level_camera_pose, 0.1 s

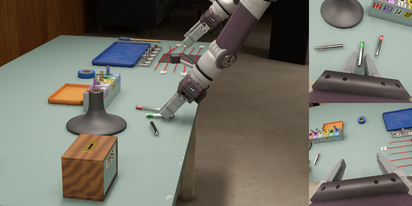R 121 319 1664, -70 71 7, 9 -1 100, 94. L 43 454 1309, -64 77 8, 12 0 99, 27. Camera 1296, 1 31 95, 100 -2 0
R530580666430571507509499600094 L511614577436577508512500599027

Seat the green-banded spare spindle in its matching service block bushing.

L510614577436576508512500599027
